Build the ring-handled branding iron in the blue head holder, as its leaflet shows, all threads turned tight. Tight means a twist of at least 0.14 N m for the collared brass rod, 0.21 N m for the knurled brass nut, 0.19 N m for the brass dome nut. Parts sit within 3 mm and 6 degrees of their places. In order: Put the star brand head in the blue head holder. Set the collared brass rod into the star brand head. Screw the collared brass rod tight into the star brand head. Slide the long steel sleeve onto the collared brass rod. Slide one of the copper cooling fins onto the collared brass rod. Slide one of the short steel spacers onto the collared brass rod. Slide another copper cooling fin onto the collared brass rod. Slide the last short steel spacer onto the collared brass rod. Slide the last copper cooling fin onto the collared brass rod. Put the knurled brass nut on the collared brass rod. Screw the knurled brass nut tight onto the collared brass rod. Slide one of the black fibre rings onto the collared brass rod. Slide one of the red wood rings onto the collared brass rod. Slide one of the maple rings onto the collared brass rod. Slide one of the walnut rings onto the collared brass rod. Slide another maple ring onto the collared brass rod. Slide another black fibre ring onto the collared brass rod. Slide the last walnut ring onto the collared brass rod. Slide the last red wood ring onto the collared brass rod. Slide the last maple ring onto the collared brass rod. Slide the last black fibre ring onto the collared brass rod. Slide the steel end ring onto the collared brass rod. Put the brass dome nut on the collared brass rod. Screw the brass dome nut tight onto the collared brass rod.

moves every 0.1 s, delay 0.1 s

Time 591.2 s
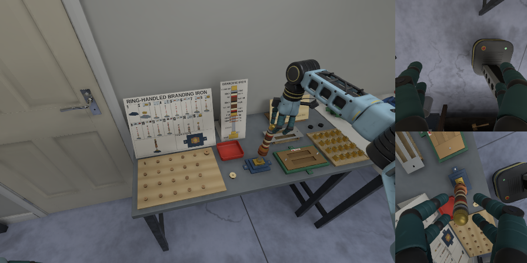C545 R578618375500600499483499401036t519474631i519526631m481526631r481474631e596562301 L399628260500600500598500520112t519566631i519434631m481434631r481566631e381553188 E488545

R500500499
hold
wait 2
R499499500
hold
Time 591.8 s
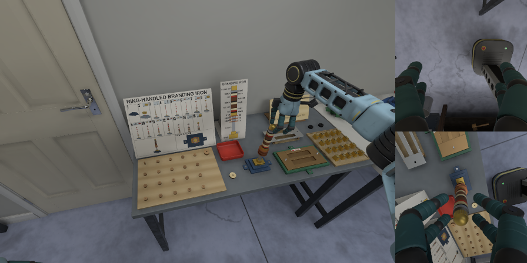C545 R579618376500600500491500400036t519474631i519526631m481526631r481474631e596562301 L399628260500600500598500520112t519566631i519434631m481434631r481566631e381553188 E488545

hold
hold
Rt500505500i500495500m500492500r500508500
Rm500492501r500507501
Rm500492501r500507501
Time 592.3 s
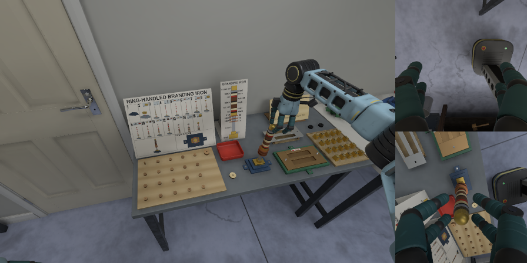C545 R578618376500600500491500400031t519476631i519524631m481523631r481478631e596562301 L399628260500600500598500520112t519566631i519434631m481434631r481566631e381553188 E488545

Rm500491500r500508500
Rm500490499r500509499
Rm500490498r500510498
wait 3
R500500497500511499500
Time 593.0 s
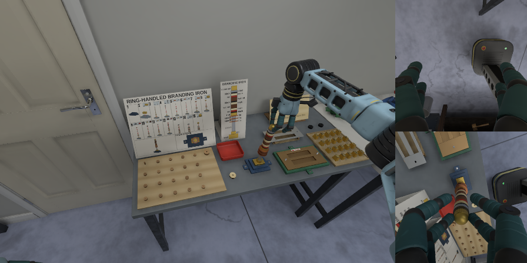C545 R578618376500600500491500400026t519479631i519521631m481519633r481482633e596562301 L399628260500600500598500520112t519566631i519434631m481434631r481566631e381553188 E488545

R500500495500525499500
R498500492500542500500
R497501491500554500500e506499495
R495500491500562500500
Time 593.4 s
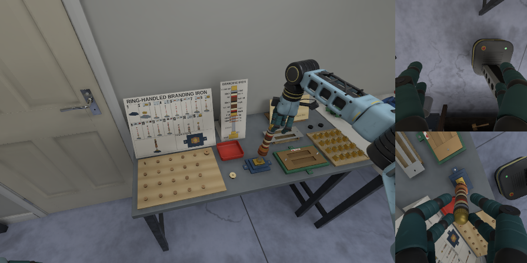C545 R578618375501600500468500405026t519479631i519521631m481519633r481481633e597563301 L399628260500600500598500520112t519566631i519434631m481434631r481566631e381553188 E488545

R493500492500566500500
R492500493500567500500
R491500495500567500500
R490501497500567500500
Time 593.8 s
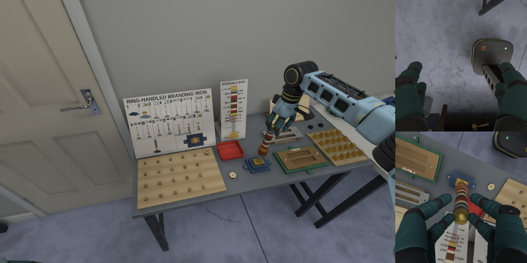C545 R576618372501600500412501453026t519479631i519521631m481519633r481481633e599563299 L399628260500600500598500520112t519566631i519434631m481434631r481566631e381553188 E488545

R490501499500568500500e495500504
R490500501500568500500
R491500503500568500500
R491500505501568501500
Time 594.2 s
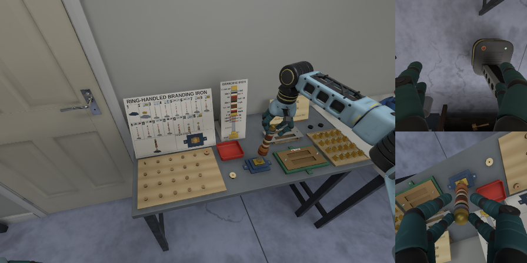C545 R572618372501600500404501530026t519479631i519521631m481519633r481481633e598563300 L399628260500600500598500520112t519566631i519434631m481434631r481566631e381553189 E488545

R493500507501568500500
R495501508501567500500
R496500509500567500500
R499500509501567500500
